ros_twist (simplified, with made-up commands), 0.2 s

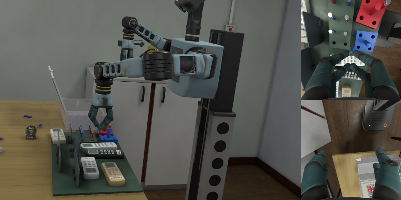R 272 -420 272, 0 0 -100, 0 100 0, 112, tips 19 -66 131, 19 66 131, -19 66 131, -19 -66 131. L 432 146 94, 1 -1 -100, -98 -19 -1, 5, tips 19 11 130, 19 -10 131, -19 -6 130, -19 5 130. Base. Camera 538 1479 525, -21 -95 -23, -98 19 10

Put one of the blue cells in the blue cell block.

right_twist: {linear: {x: 0.000, y: 0.000, z: 0.000}, angular: {x: 0.00, y: 0.00, z: 0.00}}
right_gripper: {position: 0.112}
right_thumb: {thumb_x: 0.000, thumb_y: 0.000, thumb_z: 0.000}
right_index: {index_x: 0.000, index_y: 0.000, index_z: 0.000}
right_middle: {middle_x: 0.000, middle_y: 0.000, middle_z: 0.000}
right_ring: {ring_x: 0.000, ring_y: 0.000, ring_z: 0.000}
left_twist: {linear: {x: -0.036, y: -0.002, z: -0.026}, angular: {x: 0.01, y: 0.01, z: -0.39}}
left_gripper: {position: 0.000}
left_thumb: {thumb_x: 0.000, thumb_y: 0.000, thumb_z: 0.000}
left_index: {index_x: 0.000, index_y: 0.000, index_z: 0.000}
left_middle: {middle_x: 0.000, middle_y: 0.000, middle_z: 0.000}
left_ring: {ring_x: 0.000, ring_y: 0.000, ring_z: 0.000}
cmd_vel: {linear: {x: 0.000, y: 0.000}, angular: {z: 0.00}}
